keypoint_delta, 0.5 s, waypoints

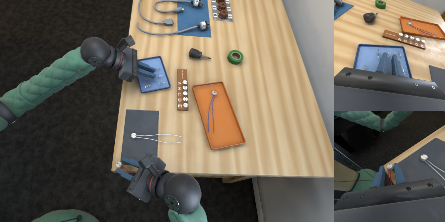R -76 617 101, -75 55 37, 45 0 89, 26. L -3 613 440, 85 53 5, 6 0 -100, 14. Camera 643, 8 90 42, 100 -9 0

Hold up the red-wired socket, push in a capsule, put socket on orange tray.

R490509505499501499499501500 L512510500500501501500501501
